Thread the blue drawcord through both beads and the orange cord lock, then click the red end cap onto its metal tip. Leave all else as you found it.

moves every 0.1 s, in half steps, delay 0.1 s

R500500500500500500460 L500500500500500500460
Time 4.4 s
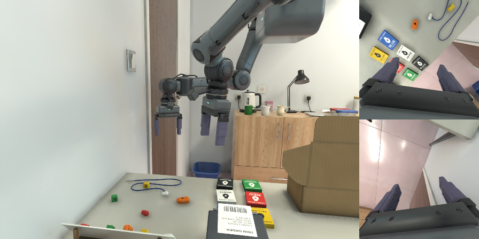C510 R486562513499600499406499465094e571501546 L526546434493600503466495594094e547450364

R503500500500504500460 L500500503501504502460
R507498502500510500460 L497502510501508502460
R515498504500520500460 L495502519504518505500
R523498507500530500460 L492504529506528508460
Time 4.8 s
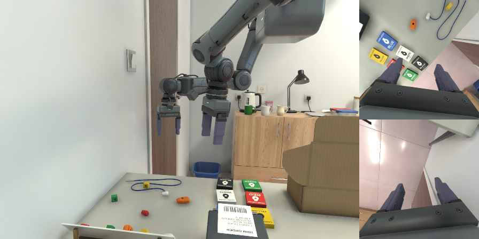C510 R487562513499600499404499470067e572501547 L525547436492600504471493595071e547451364

R528496507500534500460 L493504533506532508500
R530496507500536500471 L489504536507534510500
R526496508500538500500 L488504537507534510500
R529496508502538499500 L491504534507534510500
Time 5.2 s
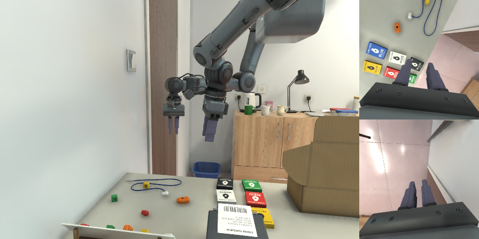C510 R493561515499600499400499496016e577503548 L523548443487598512496487599038e547452365

R529496508502536499500 L491504537507534510500
R528496507499536498500 L491504537507534510500
R528496507500538500500 L491504537507534510500
R529496508500538500500 L491504537507534510500
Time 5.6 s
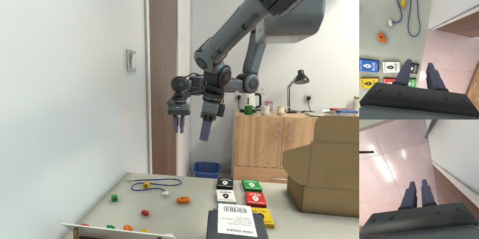C510 R500560516499600499403500525016e583505551 L521549451485597521522483596038e547455366

R529496508500536500500 L493504538507534510500
R529496508502536499500 L492502536507534510500
R528496507502538499500 L492502536507534510500
R526496508500538500500 L491504537507536510500
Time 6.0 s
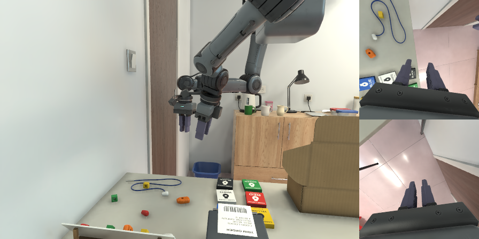C510 R506559518499600500414499551016e587506555 L519549459485594530548481586038e546457368

R529496508499536498500 L491504537507536510500
R530496507499536498500 L492504536507534510500
R528496507500538500500 L492504536507534510500
R526496508502538499500 L494502535507534510500
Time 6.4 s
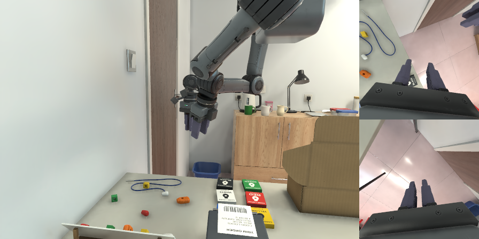C510 R512558519499600499432500574016e591507559 L518550468487591538570481569038e544460371

R529496508502536499500 L492502536507534510500
R529496508500536500500 L492504536507534510500
R529496508500538500500 L493504538506534508500
R528496507500538500500 L495504536508534507500
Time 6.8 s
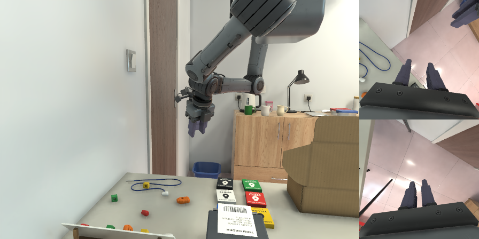C510 R519557521499600500456500590016e594507564 L516551476492588546587484547038e541463374

R528496507500536500500 L494504535507534510500
R528496507499536498500 L494504532507534510500e476504521
R523498507500530497500 L494502535507534510500
R515498504502520499500e492496519 L491502534507534510500
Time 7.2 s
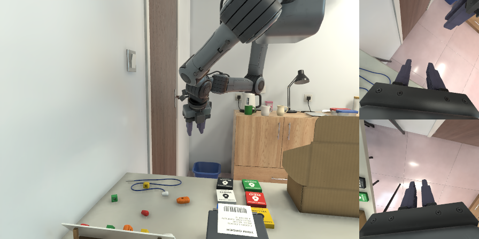C510 R525556523500600500482500598016e596506569 L515552483499585552597488522038e536465379

R507498502500512500500e491498514 L494504535506534508500
L497504535506534508500
L495504534507534510500
L494504532507534510500
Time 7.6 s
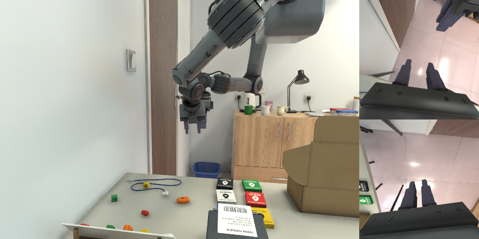C510 R526556523500600500490500600016e595506572 L514553491507583556600494495038e530467385

L493502528506528508500
L497502520504518505500
L500502510501510502500
hold
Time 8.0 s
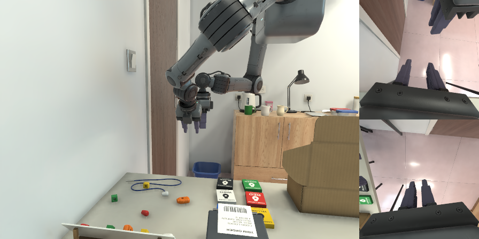C510 R526556523500600500490500599016e595506572 L513553496513581557598500478038e526468391

hold
hold
B500501500
B503506500
R502500499 B507515500
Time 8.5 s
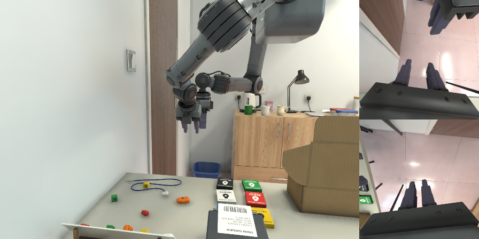C510 R526556523500600500490500599016e595506572 L513553496514581557597500476038e526468392

R498500497 B512526500
B516536500
B520545500
B523551500
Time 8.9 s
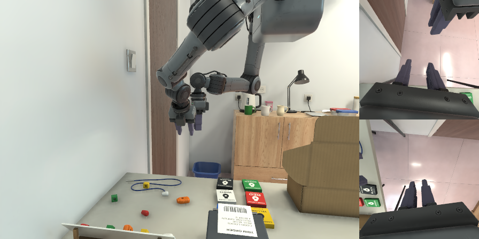C510 R519556512500600500490500599016e589506562 L505553485514581557597500476038e519468382

B525556500
B527558500
B527559500
B526558501
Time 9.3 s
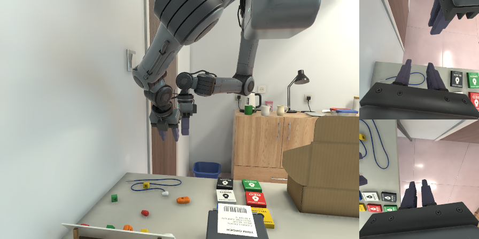C510 R503556489500600500490500599016e574506540 L490553462514581557597500476038e505468360

B525556501
B523551500
B520545500
B517537500
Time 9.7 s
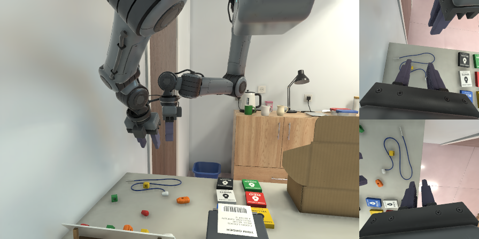C510 R489556466500600500490500599016e559506518 L475553440514581557597500476038e490468338

B513527500
B508517500
B503507500
hold
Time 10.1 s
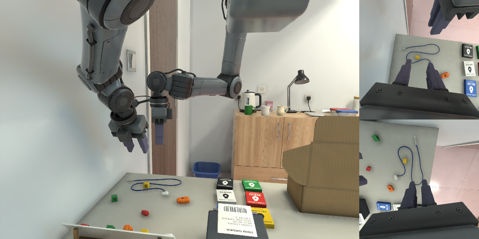C510 R482556457500600500490500599016e551506506 L468553430514581557597500476038e482468326

hold
hold
hold
hold
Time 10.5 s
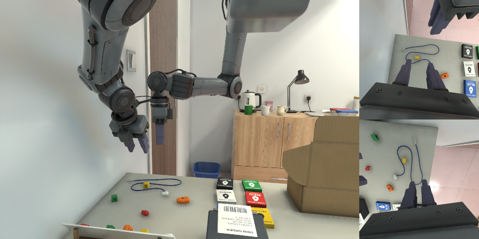C510 R482556457500600500490500599016e551506506 L469553430514581557597500476038e482468326

hold
hold
R500508500e500508500 L500508500e500508500
R500522500e500522500 L500522500e500522500
R500536500e500536500 L502536499e500536500
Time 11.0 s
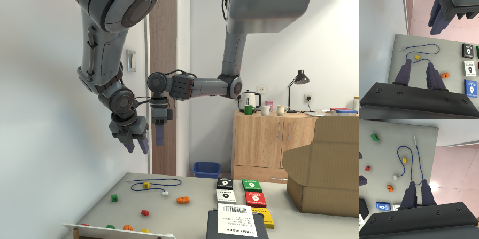C510 R482558457500600500490500599016e551507506 L469555430514581557597500476038e482469326

R500546500e502542496 L500546500e501544502
R500552500e507542492 L500552500e501546504
R500546500e504540495 L500546500e500542503
R500538500e498540501 L500538500e500538500
